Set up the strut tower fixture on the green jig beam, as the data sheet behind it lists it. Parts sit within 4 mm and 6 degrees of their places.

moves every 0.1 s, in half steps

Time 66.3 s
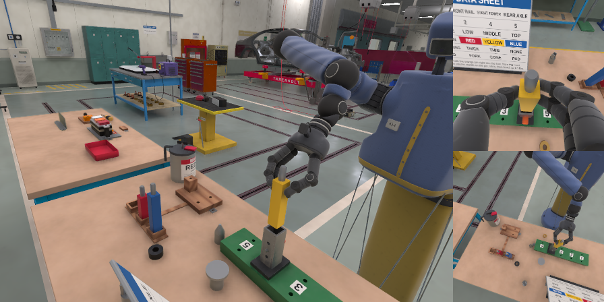C522 R543585394446570452434500575028t500475676i515526678m485526678e568499538

hold
hold
hold
hold
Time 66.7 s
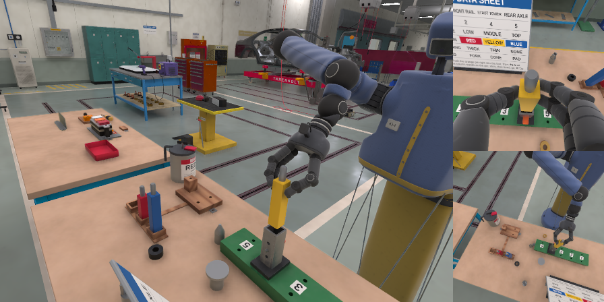C522 R543584393446570452434500575028t500475676i515526678m485526678e568499537

R503498499
hold
R504496497
hold
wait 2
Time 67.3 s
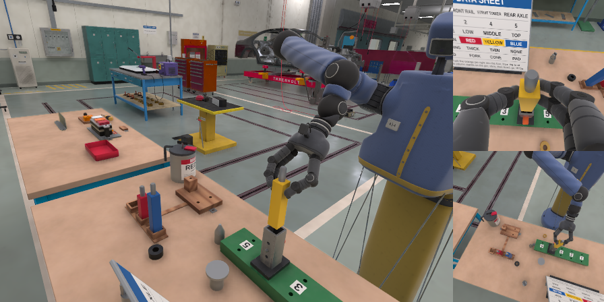C522 R543585393446570452434500575028t500475676i515526678m485526678e568499537

R504498500
R506502501
R506506501499502502500
R507508499
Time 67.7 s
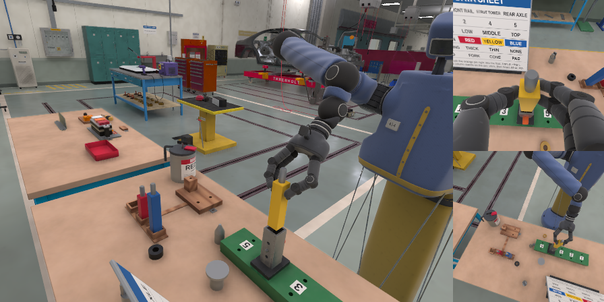C522 R543586394445569453434500575028t500475676i515526678m485526678e567499537

R507508499501502503500
R507508499
R505508498
R503508499
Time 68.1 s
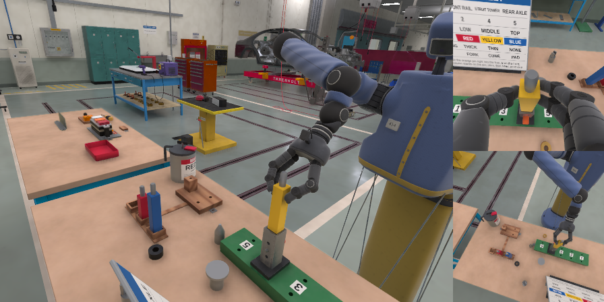C522 R544589393445569453435499576028t500475676i515526678m485525678e567500536

R502506501
R504506500
R504508500
R505508498
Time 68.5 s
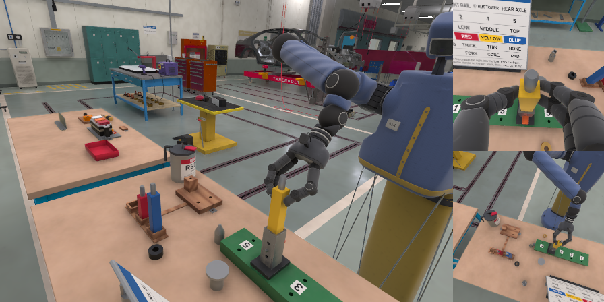C522 R544591394445569453435499576028t500475676i515526678m485526678e567502535

R504508497
R503506499
R504506500
R504506500
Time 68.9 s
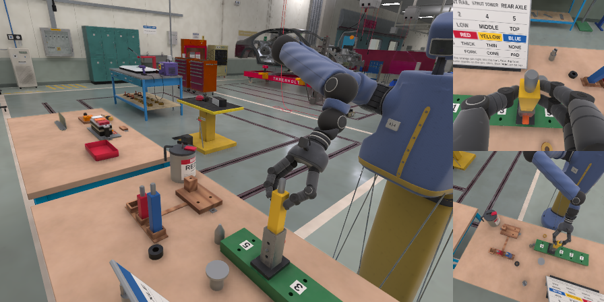C522 R544594394445569453435499576028t500475676i515526678m485525678e566503535

R503506499
R503506499
R505506498
R505508498
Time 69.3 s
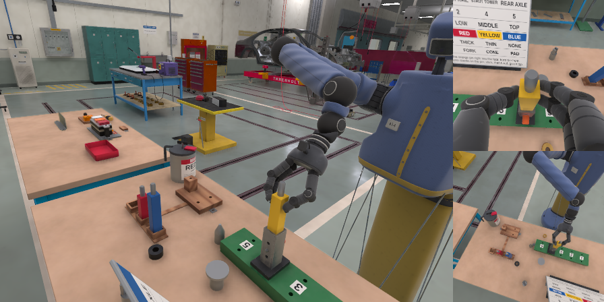C522 R544596394445569453435499576028t500475676i515526678m485525678e566505535

R503508499
R503508499
R504508500e498506499
R505506498498500499500t500520493
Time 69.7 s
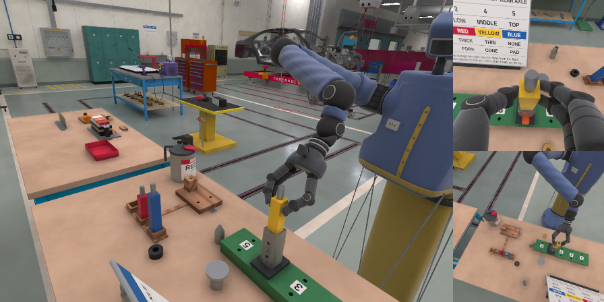C522 R544599394445569453435499576028t500475676i515526678m485525678e566506534

R505506498
R505508498
R504508497
R504506497
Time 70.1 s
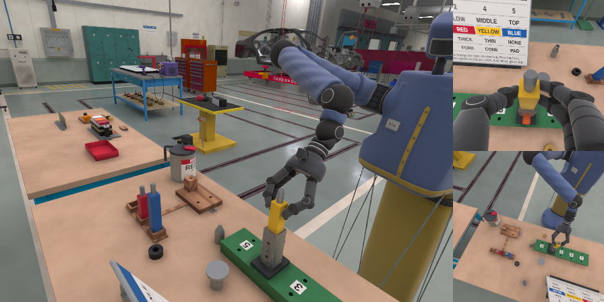C522 R544601394445569453435500576028t500475676i515525678m485525678e565507534

R505506498
R505506498
R504506500
R503506499498500499500
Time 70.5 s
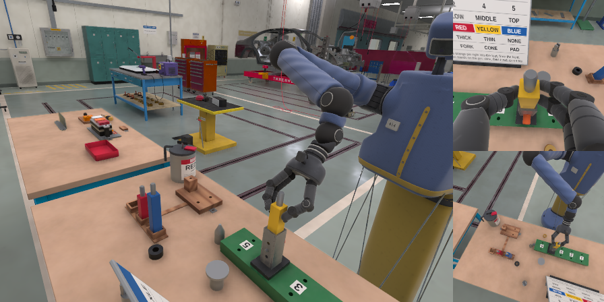C522 R544603394445569453435500576028t500475676i515525678m485525678e565509534

R504508497
R505508498
R503496499
R504496497
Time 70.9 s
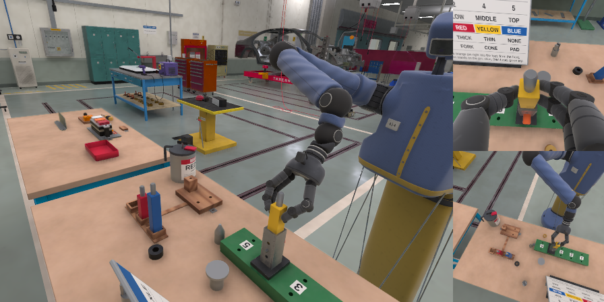C522 R544604394445569452435501576028t500475676i515525678m485525678e564509534

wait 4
R504498497t500516494i500486496m500486496
Rt500509499i500494499m500493499
Rt500482507i500514504m500513504
Rt500453506i500540505m500539505
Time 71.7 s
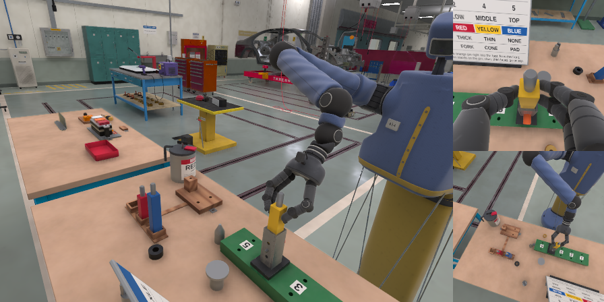C522 R544604394445569452435501576032t500473679i515527679m485527679e564509534

Rt500442501i500559500m500559500
Rt500455495i500541499m500544498
Rt500476494i500525495m500525495
Rt500489496i500513496m500513496
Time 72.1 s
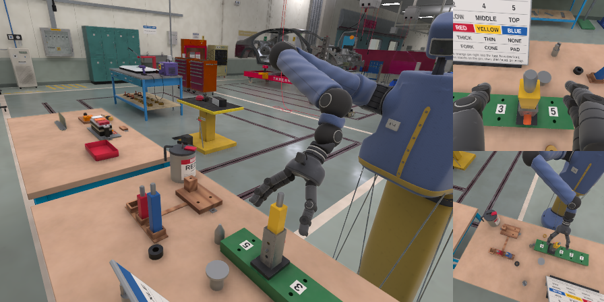C522 R544604393445569452435501576145t500414679i515581681m485582681e564510534

Rt500494498
R504496500t500501498i500500498m500499498
R513488505t500510499i500489499m500489499
R521476512t500511500m500489500
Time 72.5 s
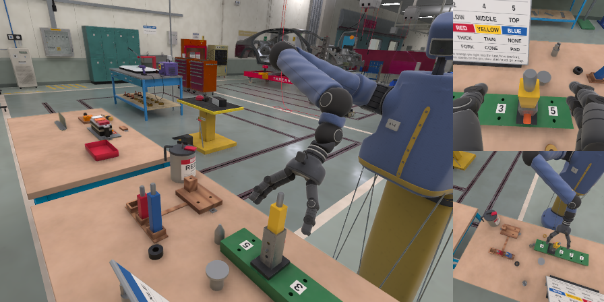C522 R544603394445569452435501576147t500414677i515583678m485583678e564509535

R529464521t500512500i500489500m500488500
R535460531503500499500t500508500i500488500m500488500
R536484546506502494500t500506499i500488500m500488500
R532516557511502488500t500505499i500488500m500488500
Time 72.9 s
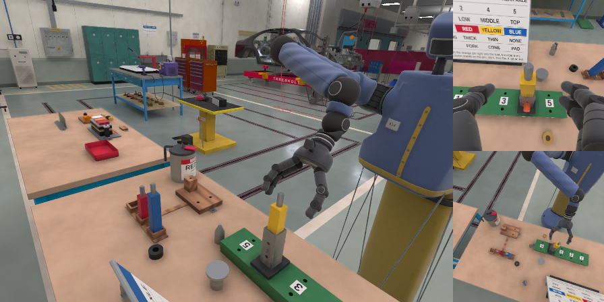C522 R551597401446570453435501576120t500426677i515568678m485568678e565504540

R518548558518502480500t500506500i500488500m500488500
R506570554521502475500t500508500i500488500m500488500
R501582551522502473500t500509500i500488500m500488500
R500584548524502474500t500509500i500488499m500488498e484540507
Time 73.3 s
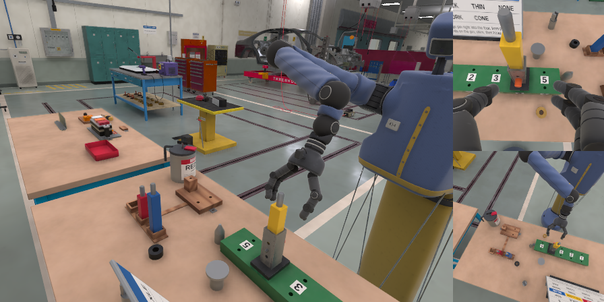C522 R553612414459584465436501577097t500435677i515554678m485554678e562509544

R501582547524502474500t500509500i500488493m500488493e487540499
R503582543522502473500t500510500i500488488m500488487e487546495
R501584539522502473500t500510500i500494493m500495493
R500588537522502473500t500510499i500496493m500496493
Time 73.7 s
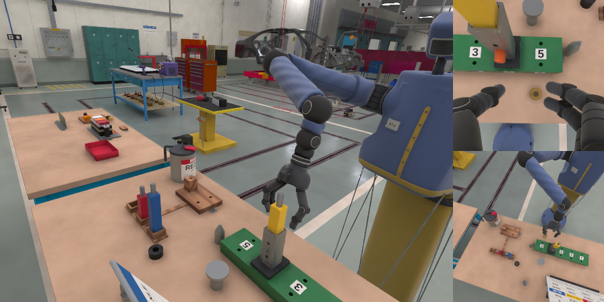C522 R553631424476595480437501578070t500446677i515539668m485539667e559518544

R498586531523502476500t500511491i500497493m500497494
R498582524522502478500t500512486i500497494
R499572513516500479500t500511489i500499500m500499500
R501556507513500485500t500512498i500493497m500493497
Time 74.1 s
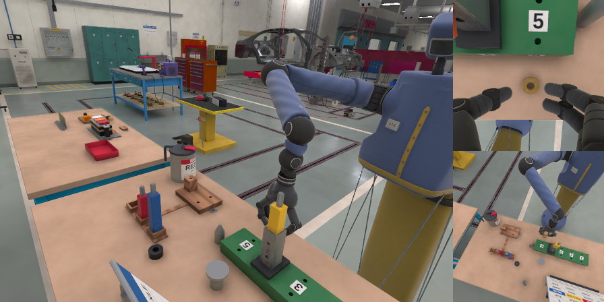C522 R552650430494600495438500578052t500461665i515536663m485536662e558530538

R503540504510502490500t500500499i500500499m500500499
R503526499506502494500t500500497i500500499m500500499
R503510499504500497500t500496497i500504501m500504501
R503500499t500498498
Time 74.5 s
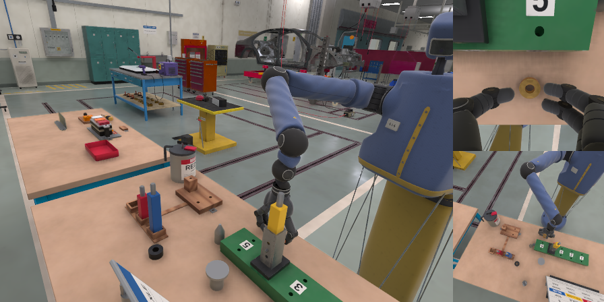C522 R552657431500600500439500579048t500464662i515535662m485534662e558535533

Rt500499498i500501500m500501500
hold
hold
R501502498
R502508497
